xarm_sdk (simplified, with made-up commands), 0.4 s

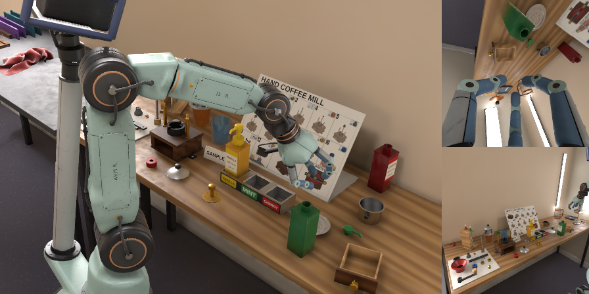R 414 -135 302, 50 -21 -84, 86 16 48, 30, tips 0 -26 145, 18 11 144, -18 11 144. Base. Camera -396 -837 1036, 50 68 -53, 81 -58 3
arm.set_servo_cartesian([413.9, -135.0, 302.2, 150.4, 14.9, 91.9])
arm.set_gripper_position(177)
arm.move_thumb(0.0, -25.6, 144.9)
arm.move_index(18.4, 10.9, 143.9)
arm.move_middle(-18.4, 10.9, 143.9)
base.move(0.0, 0.0, 0.0)

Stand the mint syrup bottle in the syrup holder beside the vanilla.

arm.set_servo_cartesian([435.6, -113.2, 279.5, 162.4, 15.2, 106.8])
arm.set_gripper_position(262)
arm.move_thumb(0.0, -29.7, 146.2)
arm.move_index(25.7, 15.4, 146.1)
arm.move_middle(-25.7, 15.4, 146.1)
